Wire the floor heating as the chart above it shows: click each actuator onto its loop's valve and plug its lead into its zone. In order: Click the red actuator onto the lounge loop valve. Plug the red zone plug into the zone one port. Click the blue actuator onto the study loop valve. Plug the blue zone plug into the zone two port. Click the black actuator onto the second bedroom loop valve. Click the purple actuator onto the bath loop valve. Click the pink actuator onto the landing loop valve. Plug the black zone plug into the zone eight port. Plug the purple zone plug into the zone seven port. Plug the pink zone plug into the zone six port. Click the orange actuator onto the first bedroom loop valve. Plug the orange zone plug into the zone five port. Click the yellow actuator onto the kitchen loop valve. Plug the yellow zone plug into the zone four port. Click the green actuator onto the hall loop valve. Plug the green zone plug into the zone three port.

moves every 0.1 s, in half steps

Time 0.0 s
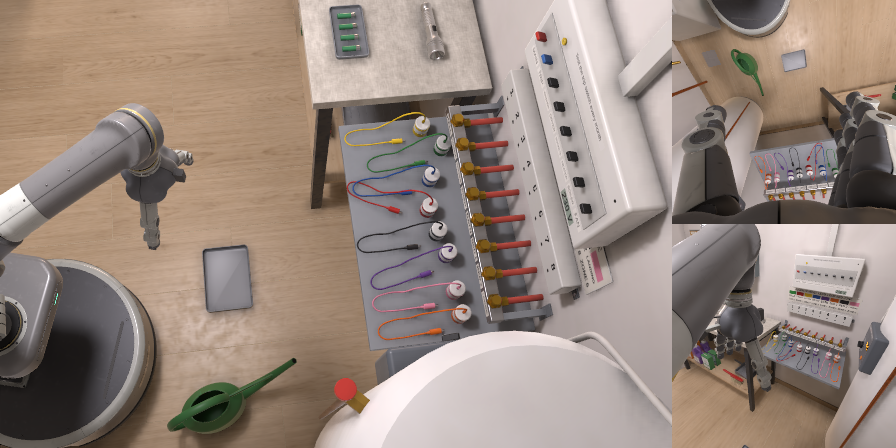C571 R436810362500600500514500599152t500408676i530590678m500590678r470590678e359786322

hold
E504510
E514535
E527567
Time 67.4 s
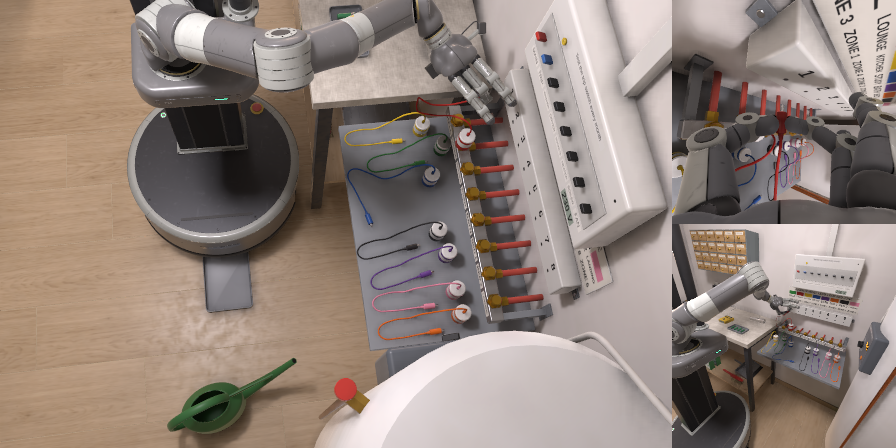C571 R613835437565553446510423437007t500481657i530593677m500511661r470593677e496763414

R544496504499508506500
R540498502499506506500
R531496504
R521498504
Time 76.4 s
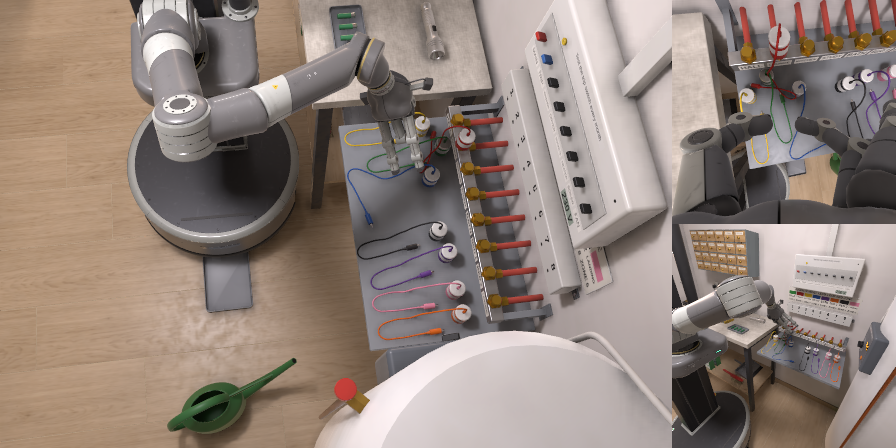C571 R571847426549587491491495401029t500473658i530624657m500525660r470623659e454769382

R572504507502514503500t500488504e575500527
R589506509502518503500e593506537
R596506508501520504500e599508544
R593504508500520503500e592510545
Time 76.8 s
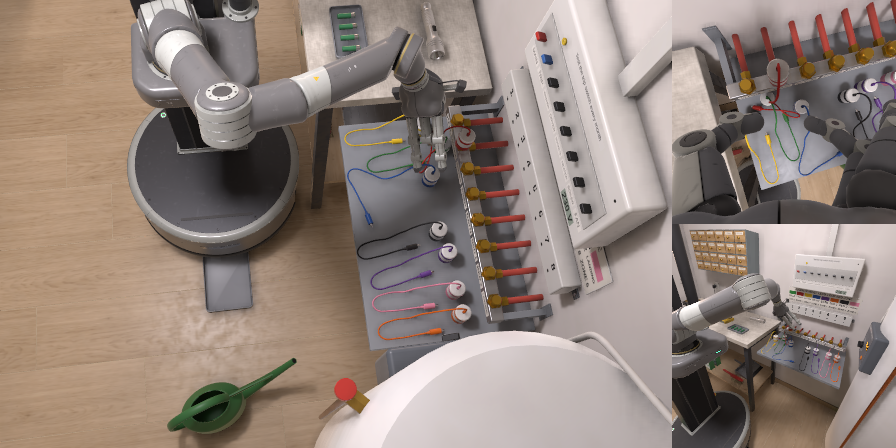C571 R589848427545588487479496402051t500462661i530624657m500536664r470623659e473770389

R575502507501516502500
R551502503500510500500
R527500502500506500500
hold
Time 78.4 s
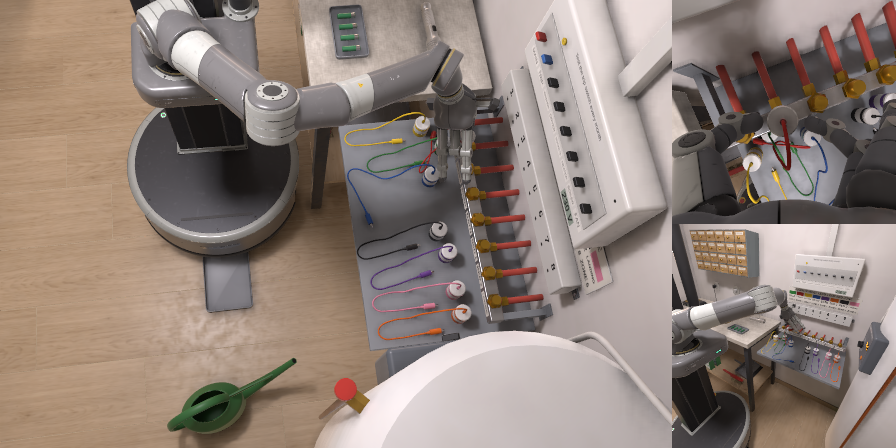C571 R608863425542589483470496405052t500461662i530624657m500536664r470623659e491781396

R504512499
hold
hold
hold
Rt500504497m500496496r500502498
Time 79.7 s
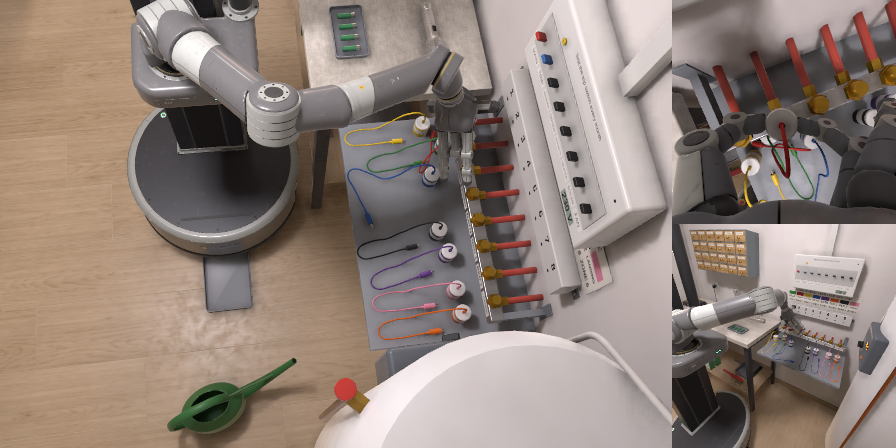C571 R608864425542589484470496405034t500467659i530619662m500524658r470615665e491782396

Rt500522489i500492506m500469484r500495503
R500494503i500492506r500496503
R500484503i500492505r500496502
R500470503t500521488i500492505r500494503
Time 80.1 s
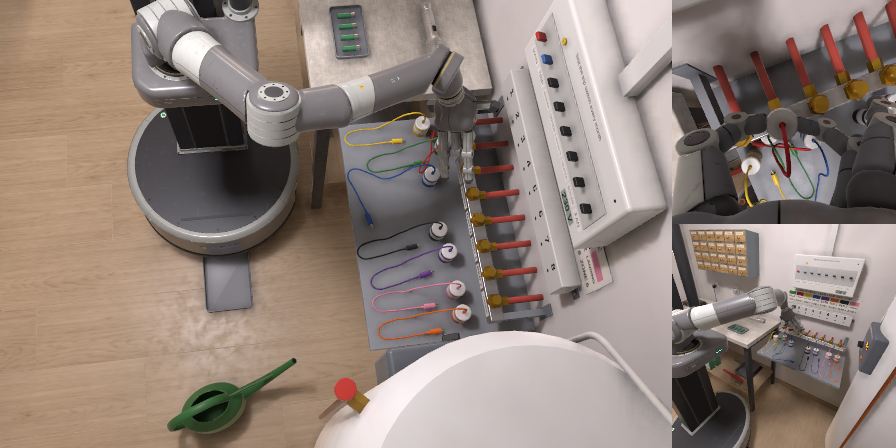C571 R608864425542589483470496405033t500468659i530610669m500524660r470610669e491781396

R498458504t500520488i500492505r500496502
R491462505t500519489i500492505m500469483r500493504
R479466512t500519490i500493503r500493504e482480496
R468466520
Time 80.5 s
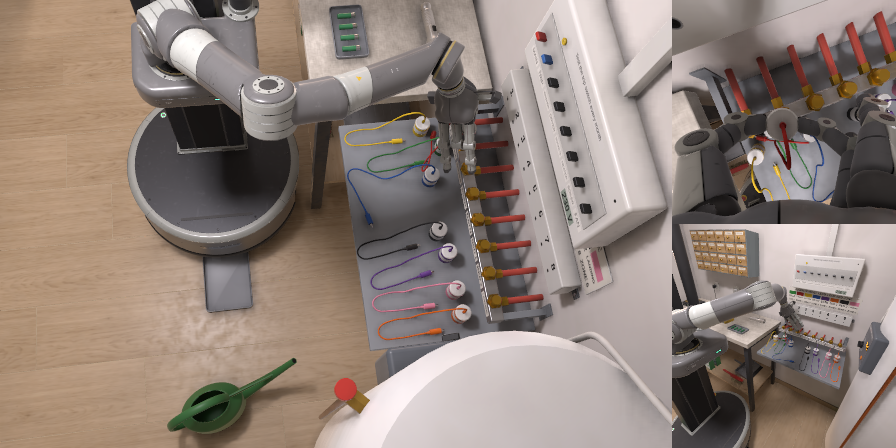C571 R606855427542589484470496405033t500468658i530600674m500524660r470602673e489777396

R461464525
R463464527500500500500i500497501m500470484r500497501
R467462523
R472456522
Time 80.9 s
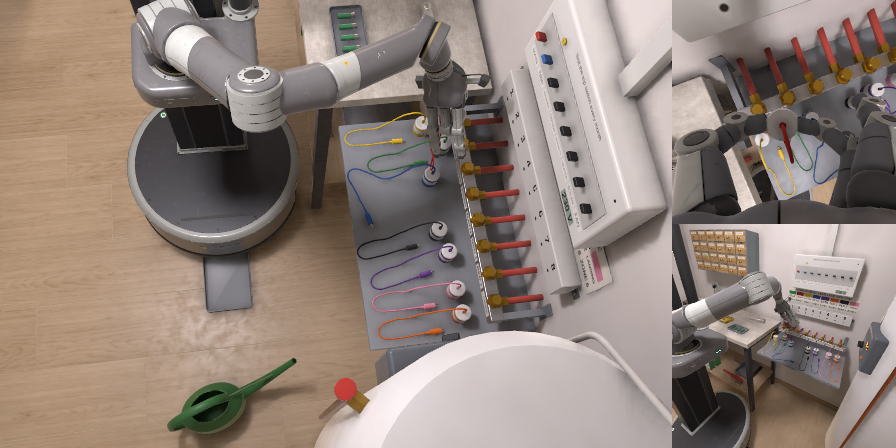C571 R598847433543589483470496405033t500468658i530596675m500524660r470597676e483768397

R476452524r500498501
R477452523e485472510
R479452522e486476508
R482450522
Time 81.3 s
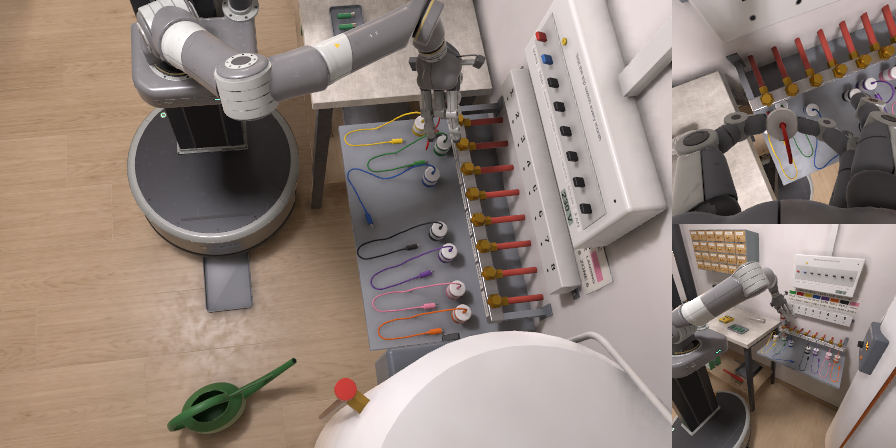C571 R593836438543589483470496405033t500468658i530595676m500524660r470595676e479761399

R483450524
R485450522
R485454517
R488462514
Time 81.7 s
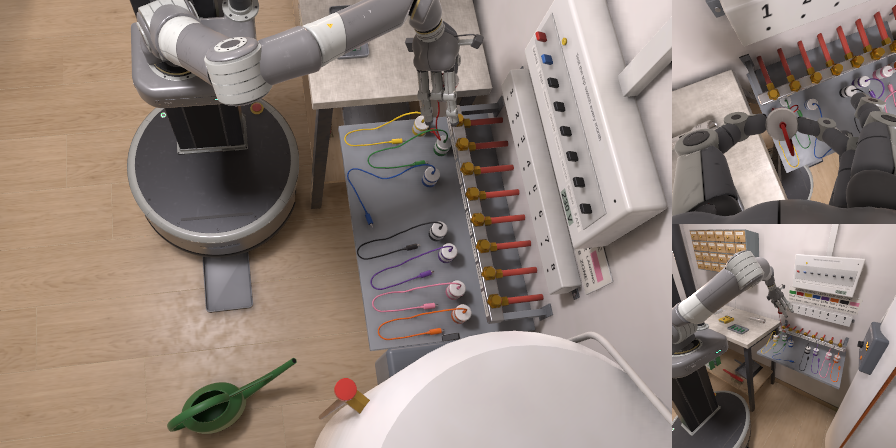C571 R590827442543589483470496405033t500468658i530595676m500524660r470595676e476754403

R493478508
hold
hold
hold
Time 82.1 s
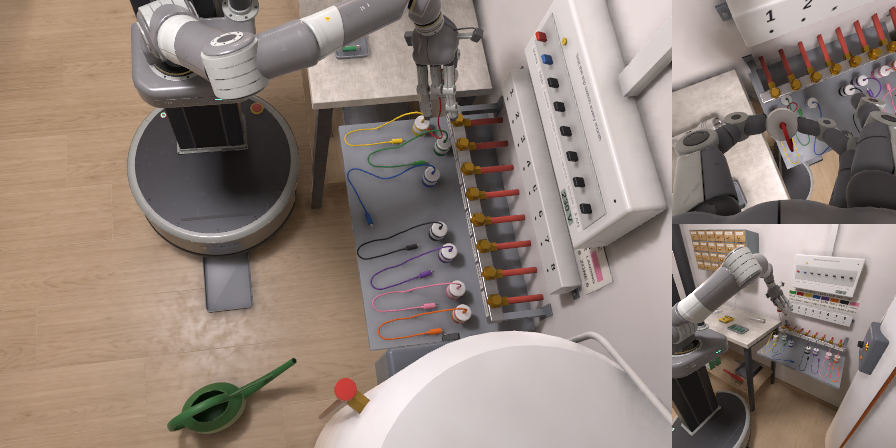C571 R589823443542589483470496405033t500468658i530595676m500524660r470595676e475753404

R498480504e499498498
R495462507
R493450508
R492442506
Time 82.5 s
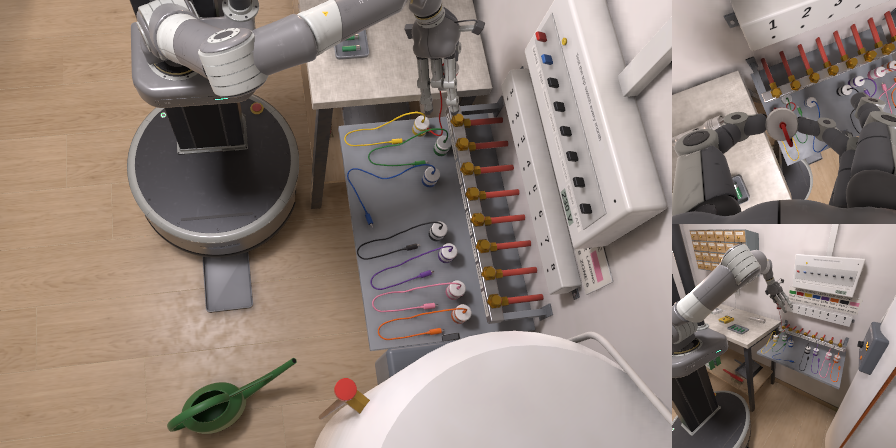C571 R588816444542589483470496405033t500468658i530595676m500524660r470595676e474751405

R493440508
R493442508e491484515
R495448507
R495458504
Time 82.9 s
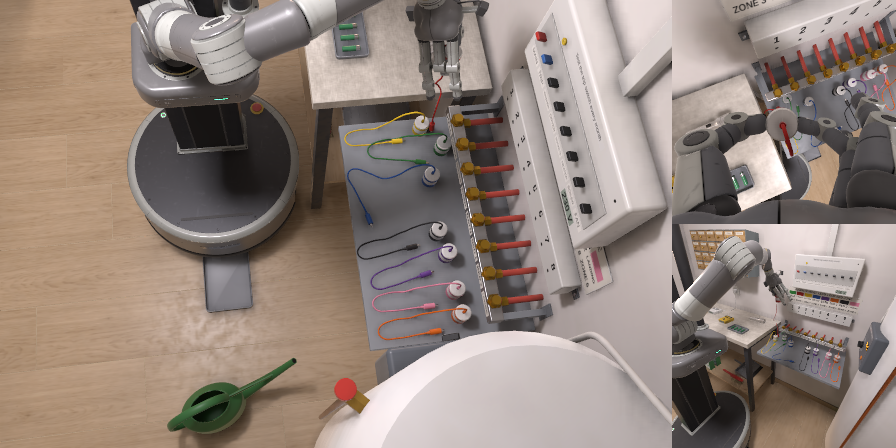C571 R587805446542589484470496405033t500468658i530595676m500524660r470595676e472746408

R497476502
R498492501
hold
hold
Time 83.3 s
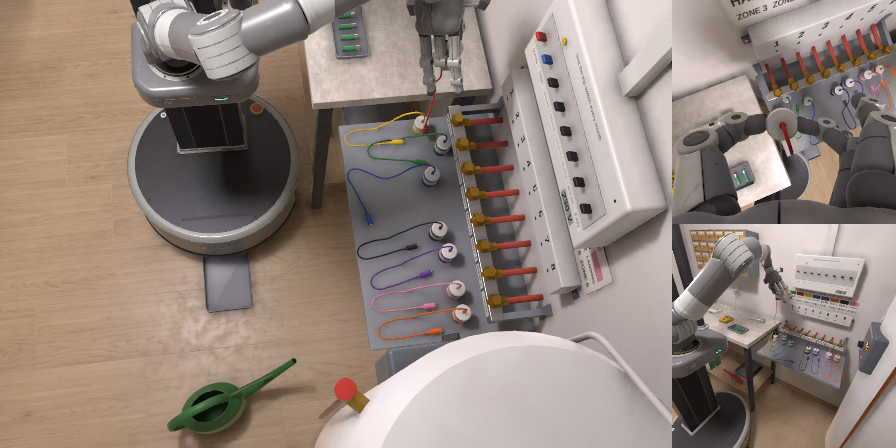C571 R586801446542589483470496405033t500468658i530595676m500524660r470595676e471745409

hold
hold
hold
hold
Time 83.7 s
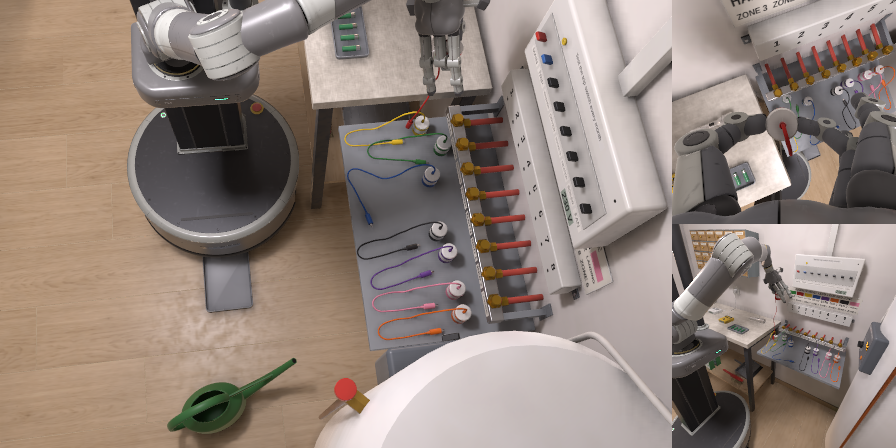C571 R586801446542589483470496405033t500468658i530595676m500524660r470595676e471745409

hold
hold
hold
hold
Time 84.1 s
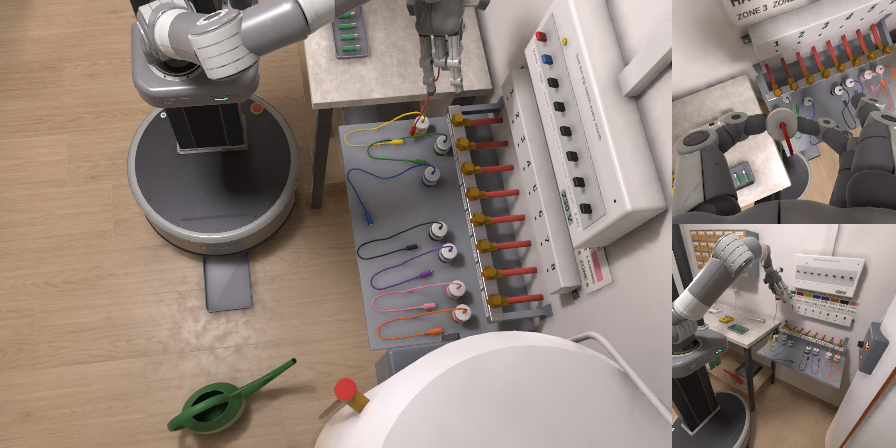C571 R586801446542589483470496405033t500468658i530595676m500524660r470595676e471745409

hold
hold
hold
hold
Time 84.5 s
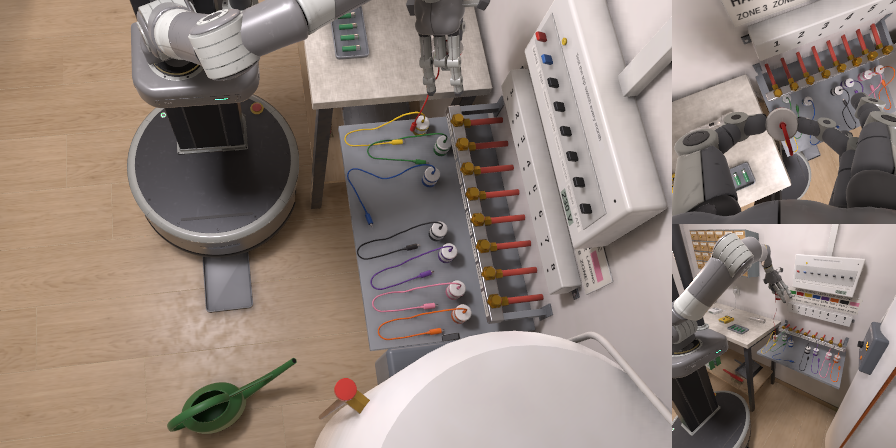C571 R586801446542589483470496405033t500468658i530595676m500524660r470595676e471745409

hold
hold
hold
hold
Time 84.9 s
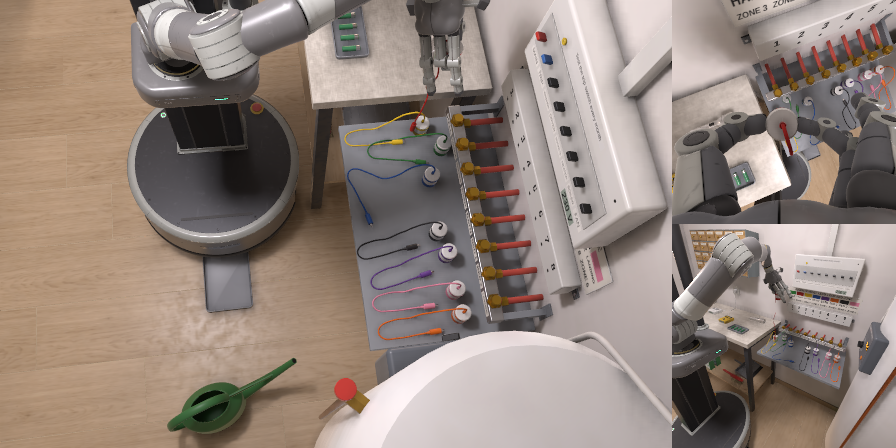C571 R586801446542589483470496405033t500468658i530595676m500524660r470595676e471745409

hold
hold
hold
hold
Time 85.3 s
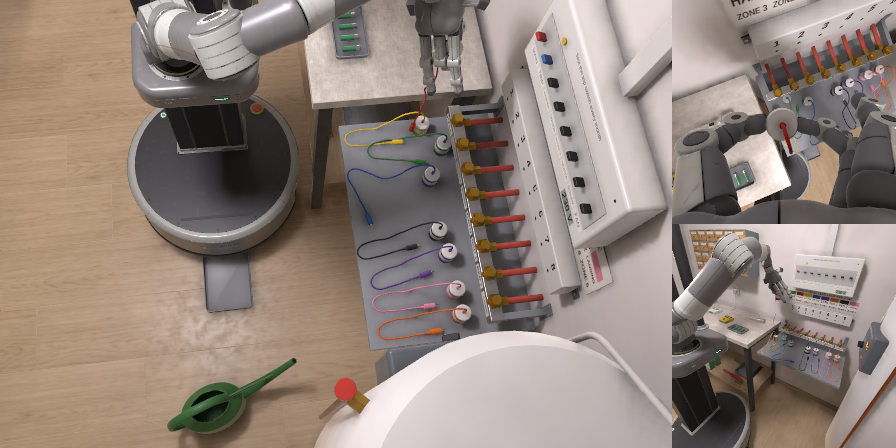C571 R586801446542589483470496405033t500468658i530595676m500524660r470595676e471745409

hold
hold
hold
hold
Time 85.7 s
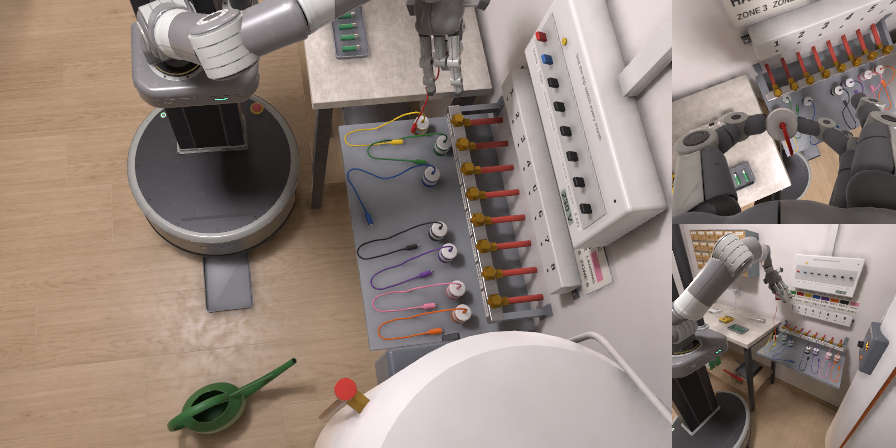C571 R586801446542589483470496405033t500468658i530595676m500524660r470595676e471745409

hold
hold
hold
hold
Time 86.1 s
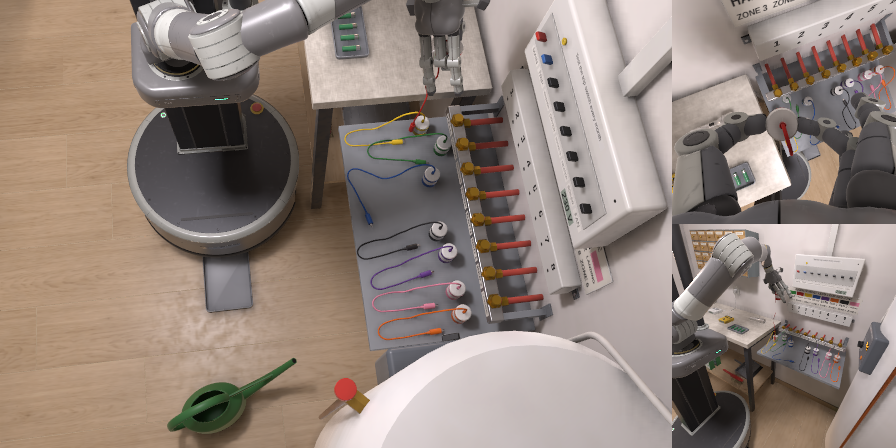C571 R586801446542589483470496405033t500468658i530595676m500524660r470595676e471745409

hold
hold
hold
hold
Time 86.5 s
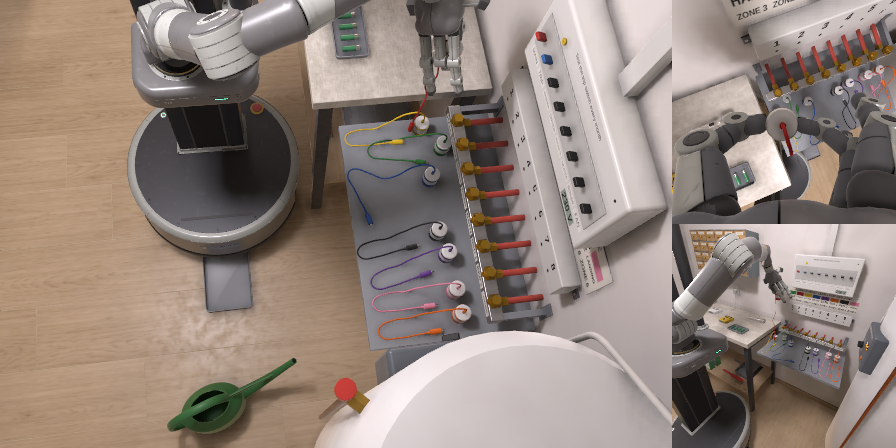C571 R586801446542589483470496405033t500468658i530595676m500524660r470595676e471745409

hold
hold
hold
R497480500
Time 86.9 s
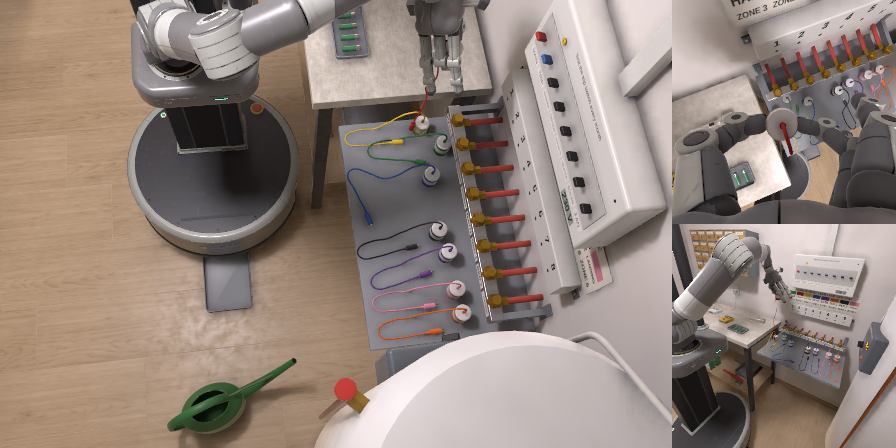C571 R586801446542589483470496405033t500468658i530595676m500524660r470595676e471745409

R495458497
R491446489
R492444481e488492501
R491448469
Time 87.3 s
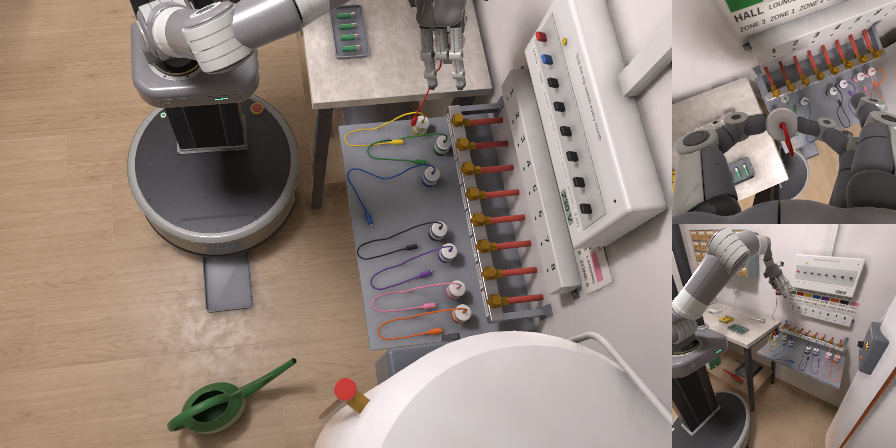C571 R585790444543589483470496405033t500468658i530595676m500524660r470595676e469743411

R489454460
R487460454
R485468448
R485476446500502500500
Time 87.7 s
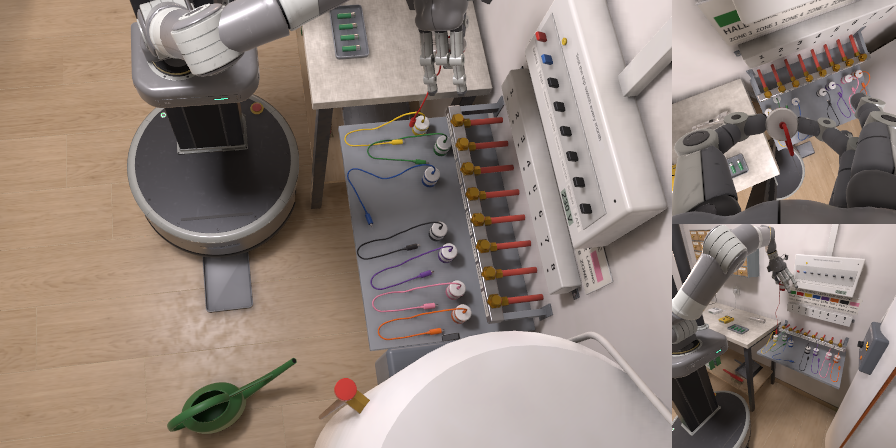C571 R582781434542589484470496405033t500468658i530595676m500524660r470595676e464742409

R485480443
R485484443e481512476
R486488440
R486492440
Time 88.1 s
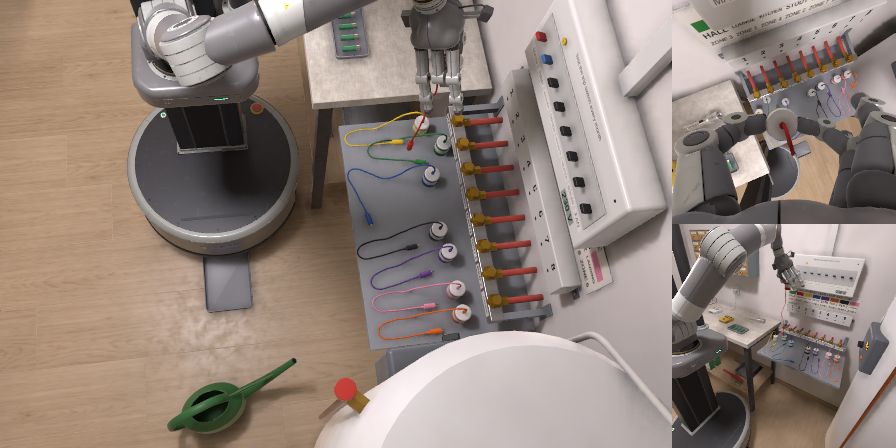C571 R579778421543589483470497405033t500468658i530595676m500524660r470595676e459744404

R484494441
R486494440
R487496439
R486500440e486518476
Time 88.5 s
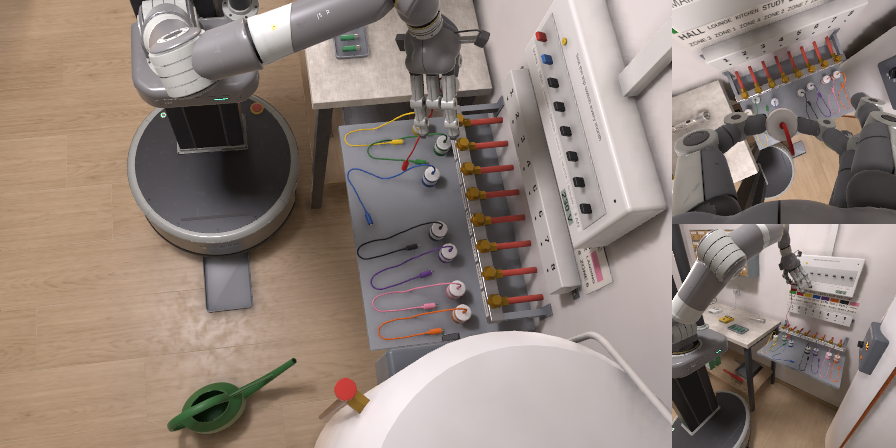C571 R576777408542589483470497405033t500468658i530595676m500524660r470595676e455746399

R486500440
R486502440
R486502440
R486504440
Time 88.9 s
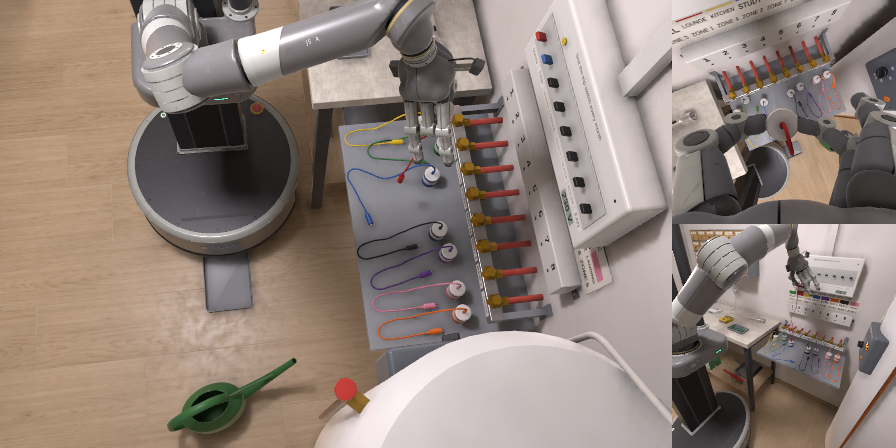C571 R573777394542589483470497405033t500468658i530595676m500524660r470595676e451750394

R486504440
R488504449e491520482
R489504457
R495502474
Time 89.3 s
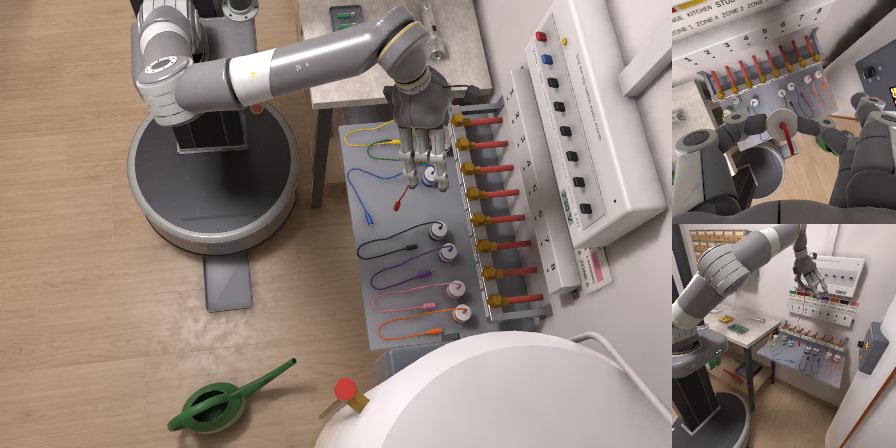C571 R570778382542589484470497405033t500468658i530595676m500524660r470595676e449754391

hold
hold
hold
hold
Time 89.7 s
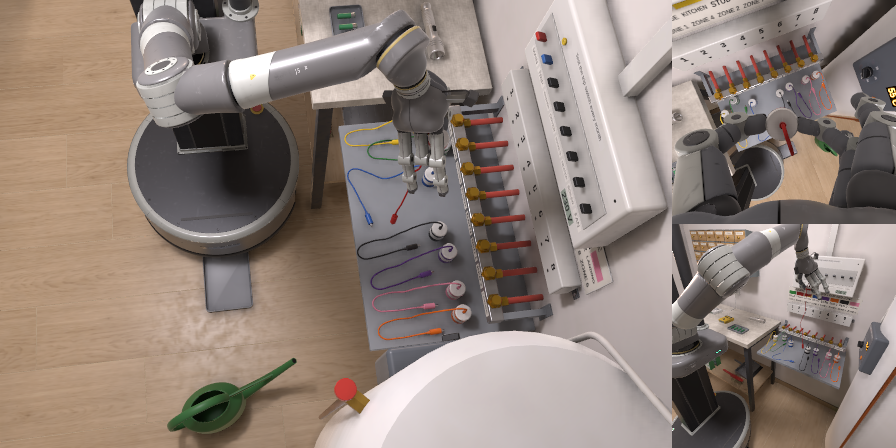C571 R570778381542589483470496405033t500468658i530595676m500524660r470595676e449754390

hold
hold
hold
hold
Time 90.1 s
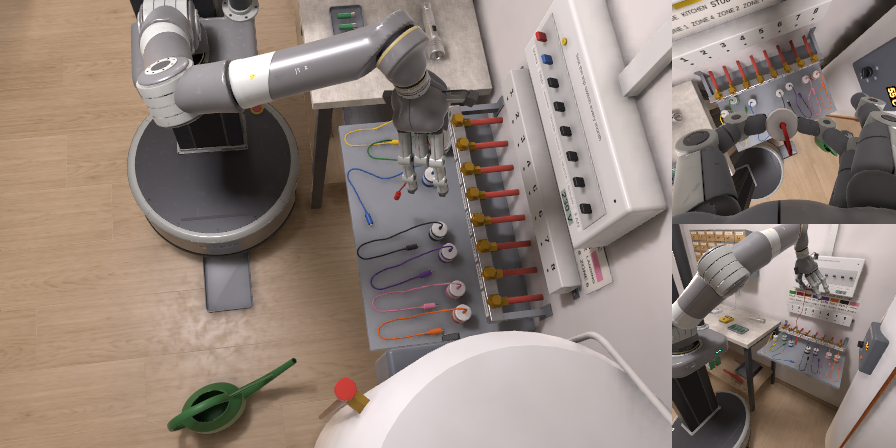C571 R570778381542589483470496405033t500468658i530595676m500524660r470595676e449754391

hold
hold
hold
hold
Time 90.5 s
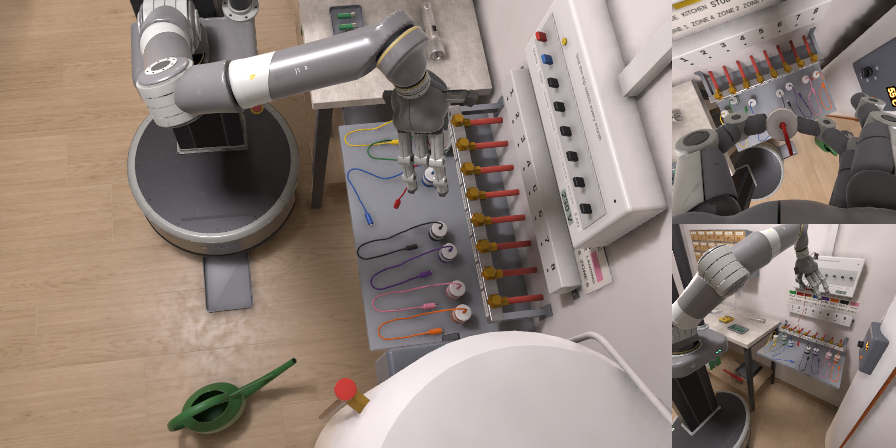C571 R570778381542589483470496405033t500468658i530595676m500524660r470595676e449754391

hold
hold
hold
hold
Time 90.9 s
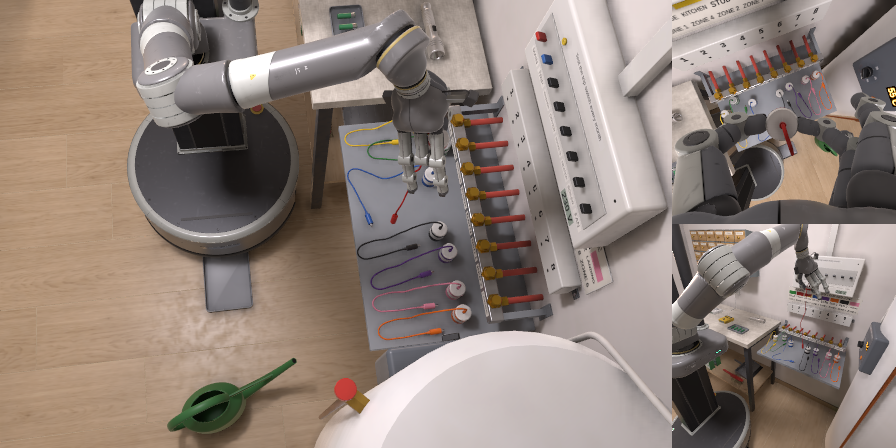C571 R570778381542589483470496405033t500468658i530595676m500524660r470595676e449754391

hold
hold
hold
hold
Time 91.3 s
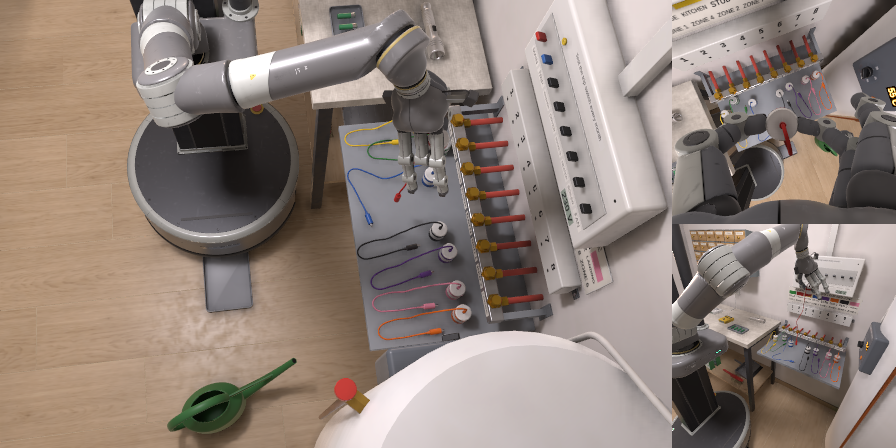C571 R570778381542589483470496405033t500468658i530595676m500524660r470595676e449754391

hold
hold
hold
hold
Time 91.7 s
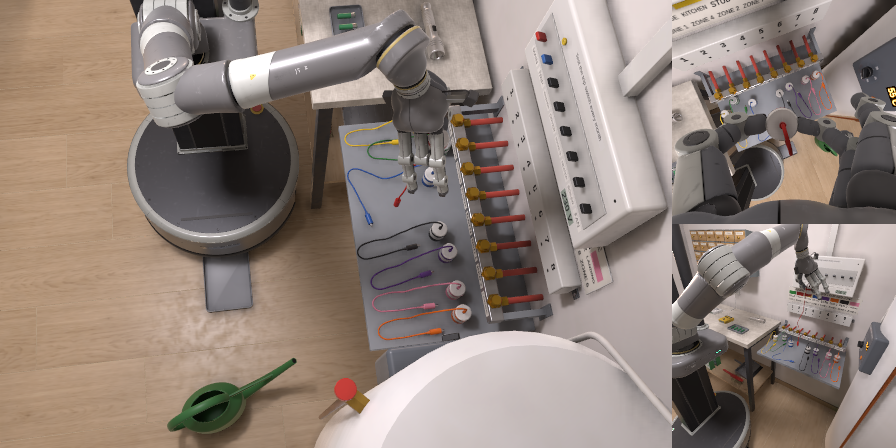C571 R570778381542589483470496405033t500468658i530595676m500524660r470595676e449754391

hold
hold
hold
hold
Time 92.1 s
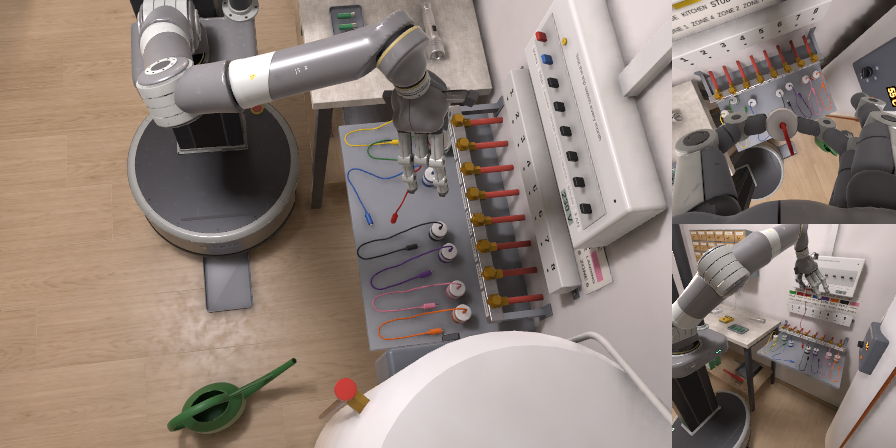C571 R570778381542589483470496405033t500468658i530595676m500524660r470595676e449754391

hold
hold
hold
hold
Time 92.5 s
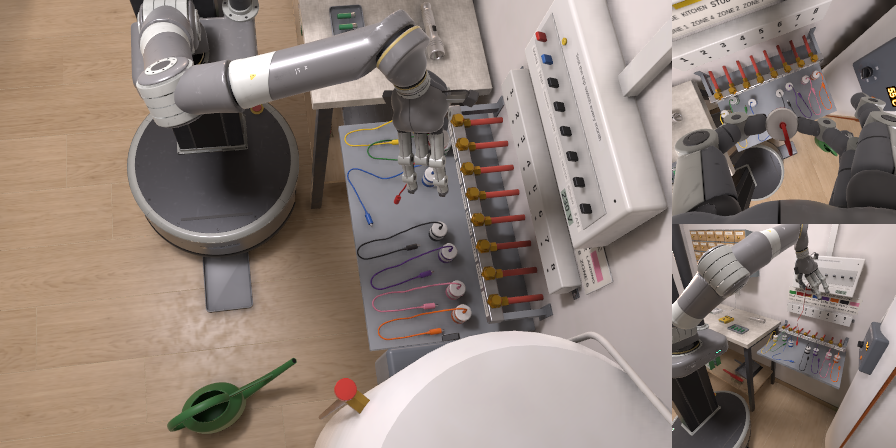C571 R570778381542589483470496405033t500468658i530595676m500524660r470595676e449754391

hold
hold
hold
hold
